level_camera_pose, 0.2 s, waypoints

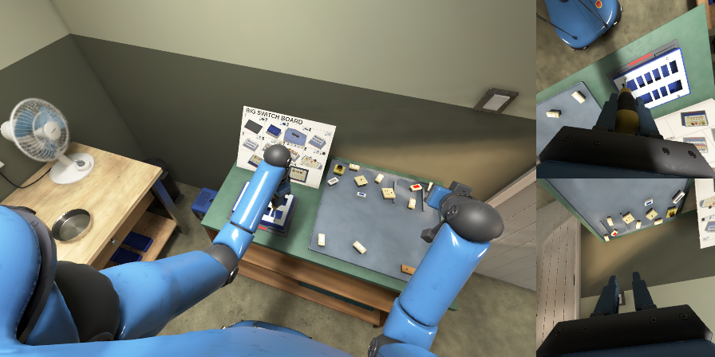R 459 535 350, 38 62 69, -87 0 49, 26. L 26 726 447, 0 100 0, -56 0 83, 30. Base. Camera 945, 0 80 60, 100 0 0
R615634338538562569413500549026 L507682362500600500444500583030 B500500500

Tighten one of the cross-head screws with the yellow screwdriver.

L506682362500600500411500546000
